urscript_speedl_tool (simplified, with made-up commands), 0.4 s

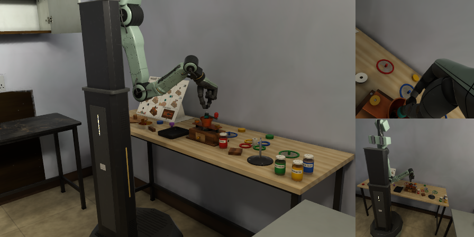R 142 376 1725, 1 100 1, 75 -1 66, 6, tips 19 39 149, 21 72 150, 8 54 76, -13 52 68. Base. Camera 1391, -1 25 97, 100 3 0

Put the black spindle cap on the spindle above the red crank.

speedl(in_tool([-0.017, -0.016, 0.022, 0.01, 0.00, -0.02]), a=5)
rq_move(255)
set_thumb([0.000, 0.000, 0.000])
set_index([0.000, 0.000, 0.000])
set_middle([0.000, 0.000, 0.000])
set_ring([0.000, 0.000, 0.000])
set_base([0.000, 0.000, 0.000])
